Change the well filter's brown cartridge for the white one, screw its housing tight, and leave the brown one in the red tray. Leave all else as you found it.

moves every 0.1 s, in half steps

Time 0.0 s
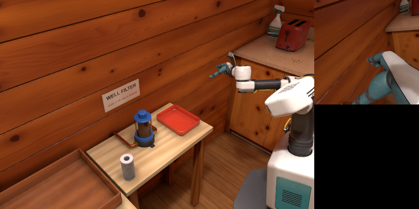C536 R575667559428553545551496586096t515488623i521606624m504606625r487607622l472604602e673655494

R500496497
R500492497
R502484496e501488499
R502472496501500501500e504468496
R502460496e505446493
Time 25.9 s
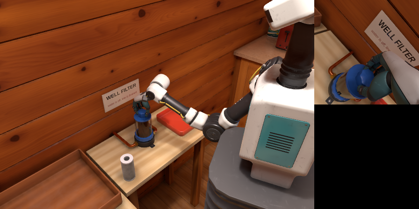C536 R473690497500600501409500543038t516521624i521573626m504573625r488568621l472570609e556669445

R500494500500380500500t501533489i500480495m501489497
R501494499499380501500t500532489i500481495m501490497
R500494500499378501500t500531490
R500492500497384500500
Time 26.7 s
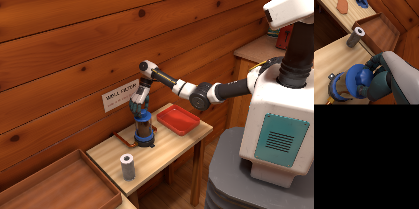C536 R474690498499600501450500413038t517521624i522574626m504574625r488567621l472570609e542645469

R500492497500452500500
Rt499532490i498480495m500489497
Rt499533489i498479495
hold
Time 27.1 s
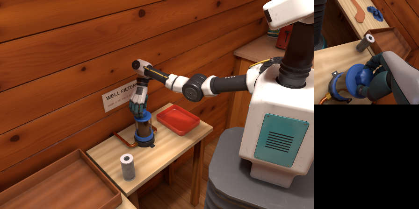C536 R474690498499600501469500405038t517521624i522574626m504574625r488567621l472570609e536637469

hold
R499494496t499523494i499485497m500492498
R499496496499502499500t500507499i500496500m500498500
R499496496499516499500t500499500i500501500m500501500r500501500l500501500
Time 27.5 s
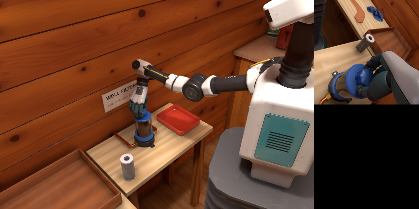C536 R474690498499600500469500405040t517520625i522575626m504574626r488568621l472570609e536636469

R499496496499536499500t500497500i500503500m500503500r500504500l500504500
R502498496500560500500t500495500i500505500m500506500r500507500l500507500
R503498494500574500500t499489499i499511499m500509499r500513500l501512500
R505496493500588500500t498491499i499506499m500506499r500512500
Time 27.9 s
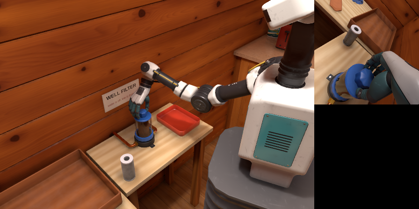C536 R473690498500600501433500426056t517512624i521583626m504582625r487578621l473580609e546650468

R502494496500602500500t498496500m500503500
R500496494499614501500i500499500l500504500
R497496494499620501500i500499500
R496496496500620500500t500501500
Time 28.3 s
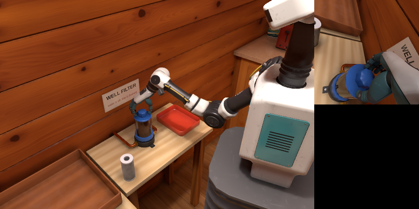C536 R473690497500600500401500485059t515510624i521583625m504583625r487583621l473585609e558665459

R497496497500620500500t500501500
R499496499500620500500
R499498499500620500500
R499498499500622497500
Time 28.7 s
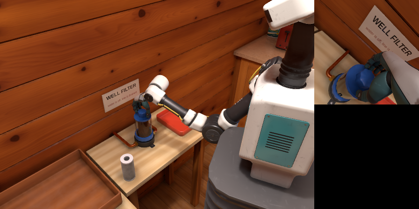C536 R473690497499600499429500570058t515510624i521583625m504583626r487583621l473586609e554670441

R499496499500622497500
R499496499500624497500
R499496499501624499500
R499494499500622497500
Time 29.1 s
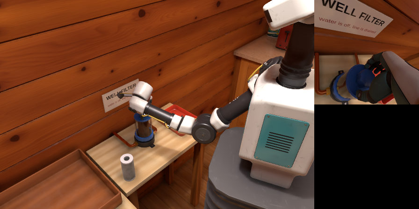C536 R473690498499600500505500600058t515510624i521583625m504583626r487583621l473586609e542663434

R501494499500614497500
R501494499500596497500
R504494499501572499500
R503494497500546500500
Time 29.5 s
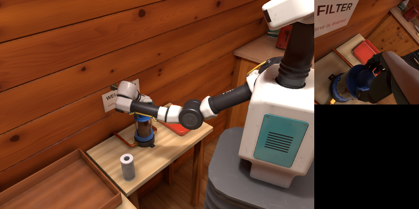C536 R473690498499600500558500582058t515510624i521583625m504583626r487583621l473586609e529648439

R503494497500522500500
hold
hold
hold
R500498497500496500500t500510500i500490500m500490500r500490500l500490500
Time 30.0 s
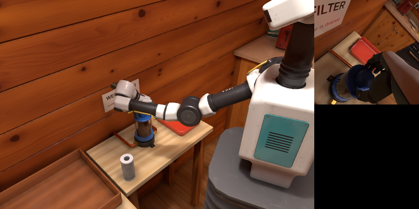C536 R473689498499600500565500576058t515510624i521583625m504583626r487583621l473586609e528645440

R500498497500490500500t500512500i500488500m500488500r500488500l500488500
R502496496500486500500t500512500i500488500m500488500r500488500l500488500
R502496496500482500500t500498500i500495500m500494500r500495500l500495500
R502496496500466500500t500507499m500498499r500497500l500497500
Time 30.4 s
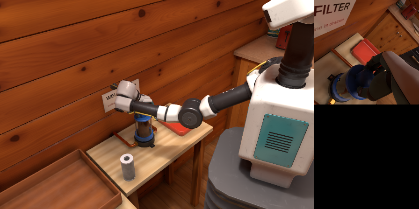C536 R473689498500600500559500581041t516517625i521573626m504573626r487570621l473572609e529648439

R499496496500444500500t500523494i500489497m501495497
R497496494501416501500t502538487i500482495m501491496
R499496496501396501500t502539486i499479494m501489496
R502494496501384501500t503539486i499477493m500486496r500497500l500497500
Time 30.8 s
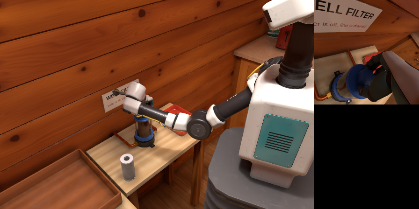C536 R473689497499600500510500599038t515521624i521574625m504574625r487569621l473571609e539660434

R501494499501380501500i499476493
R501494499503378500500m501485496
R501494499503378500500t503537486m501486496
R501494499500378500500t503536487i499478494m501487496
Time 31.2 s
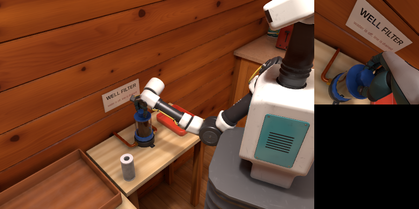C536 R473689497500600500434500575038t516521624i521573625m503573626r488566621l473568609e551669437

R501494499500378500500t502535487i499479494
R501494499500380500500t502534488m501488496
R500492497500380500500t501533489i500479495
R501492499500378500500i500480495
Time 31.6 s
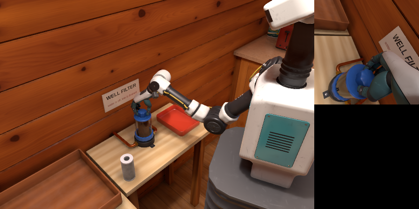C536 R473689497500600501400500502038t516521624i521573625m503573625r488566621l473568609e558667455

R501492499499378501500
R500492500499384501500t501532490m501488497
R500492500499398501500i499481495
R500492500500406500500t500531490m501489497
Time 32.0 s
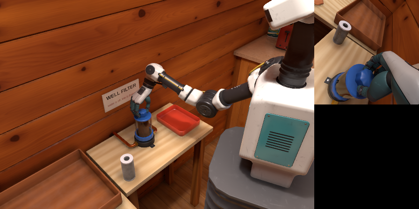C536 R474689497499600501427500432038t517521624i522573625m504573626r488566621l473568609e549654467

R499492499499418499500
R499492499499430499500
R500492497499452499500t499530490
R502492496500476500500
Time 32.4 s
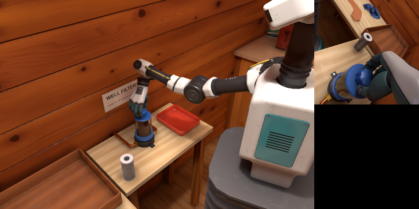C536 R474689498499600500467500406038t517521624i522573625m504573626r488566621l473568609e537638469

hold
hold
Rt498530491
R500494497t499515497i499491498m500495498
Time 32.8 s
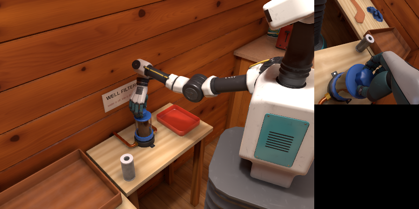C536 R474689498499600501470500405038t517521624i522573625m504573626r488566621l473568609e536637469

R500496497499502499500t500499500i500501500m500501500
R500496497499514499500t500498500i500502500m500502500r500503500l500503500
R500496497500532497500t500496500i500504500m500504500r500505500l500505500
R502496496500554497500t499489500i500511500m500510500r500512500l500517500
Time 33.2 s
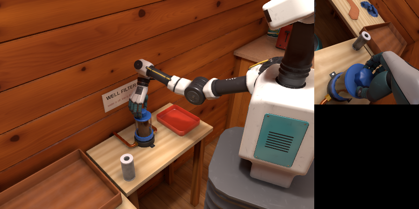C536 R473689498499600501456500410046t517516624i522577626m504577626r487570621l472572609e539640469

R503494494499568499500t498490500i499510500m500508500r500513500
R506494495500586500500t498495500i499504500r500511500
R503492494500600500500t499500500i499499500
R500492494500608500500t499502500
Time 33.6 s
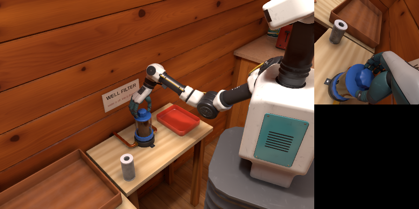C536 R474689497500600500412500452059t516509624i521584626m504583626r487583621l472585609e552657465

R497490494499608501500m500499500
R496492496500602500500i500499500
R497494497500590500500
R499494499500570500500
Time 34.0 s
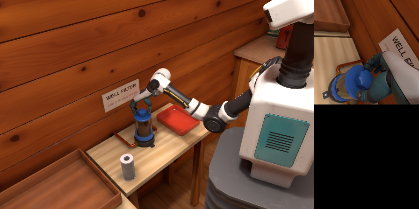C536 R473688497499600500401499516057t515511624i521583626m504583626r487583621l473586609e557667454

R500494497501550501500
R500496497501526499500
R501496499501510499500
hold
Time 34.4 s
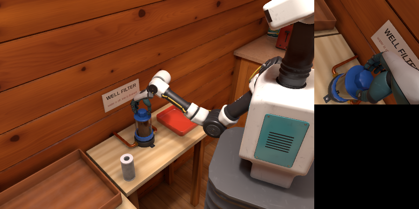C536 R473688497499600500406499533057t515511624i521583626m504583626r487583621l473586609e556669448

hold
hold
Rt500510500i500491500m500490500r500490500l500491500
Rt500512500i500488500m500487500r500488500l500488500
Rt500511500i500488500m500487500r500488500l500489500
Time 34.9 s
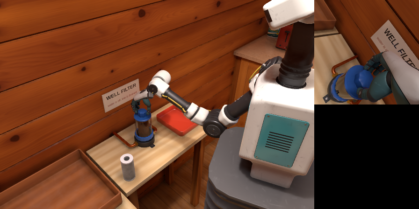C536 R473688497499600500406499533043t515517625i521575626m504574626r487575621l472577609e556669448

Rt500498500m500494500r500495500l500496500
Rt501511498i500494498m500496498r500495500l500495500
R502498496t502528492i499487496m500493496
Rt504541485i499480493m500489495
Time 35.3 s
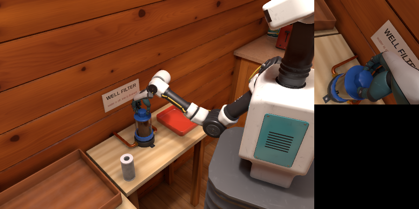C536 R473688497500600500406500533039t515519624i521572625m504572626r487567621l472570609e556669448

Rt504540486i499479494
R500496497500492500500t504539486i499477494m500486496r500498500l500498500
R500496497500472500500
R500496497500444500500t503537487m501486496
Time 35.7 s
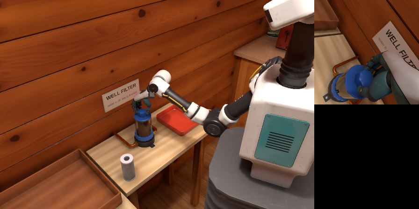C536 R473688497500600500403500526037t516521624i521573626m503573626r487565621l472568609e557668450

R500494497500414500500t503535488i499478494
R501494499500394500500t502533489i500479494m501488496
R501494499500382500500t502531490i500481495
R501492499500384500500t501530491m501489497
